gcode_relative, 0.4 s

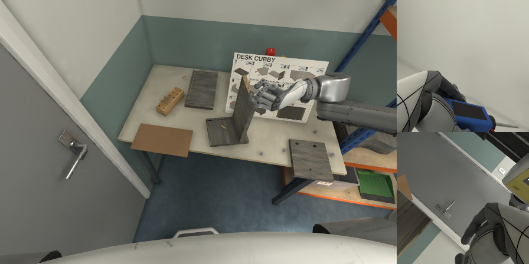R 558 -226 1152, 63 78 -1, -77 62 -14, 7, tips 17 33 122, 18 68 124, 7 45 78, -11 44 71. L 727 -33 1749, 62 51 -59, -74 15 -65, 35, tips 14 -24 133, 23 -75 136, 7 -75 136, -12 -67 132. Base. Head -5 56. Camera 127 -10 1570, 55 -5 -83, -9 -100 0

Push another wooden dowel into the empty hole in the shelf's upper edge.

T1 G91 G1 X-5.2 Y28.6 Z14.4 A-9.3 B-6.5 C11.9 S8.2
T1 M100 (middle) 0.0 0.8 1.4
T2 G91 G1 X-0.6 Y-0.1 Z0.3 A0.0 B0.0 C0.0 S20.1
